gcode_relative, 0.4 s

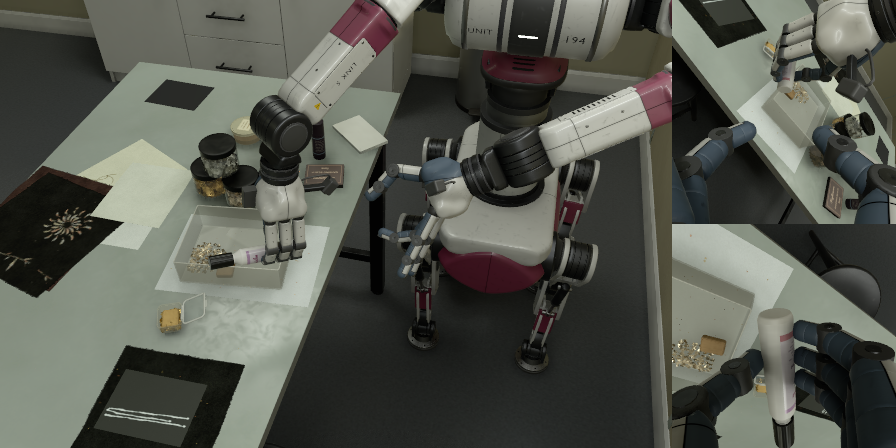R 677 -344 878, 13 -10 -99, 77 63 4, 22, tips 0 -25 145, 23 15 146, 0 15 146, -23 14 147. L 628 -175 950, 21 -86 -47, -64 -49 60, 45, tips 0 33 145, 23 -101 131, 0 -30 147, -23 -101 131. Camera 1381 6 1670, -68 -24 -69, -28 96 -5

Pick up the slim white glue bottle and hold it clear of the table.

T1 G91 G1 X-22.9 Y6.7 Z12.7 A-4.3 B-0.1 C23.0 S6.6
T2 G91 G1 X16.6 Y-16.3 Z-2.5 A-4.2 B8.5 C0.9 S44.9
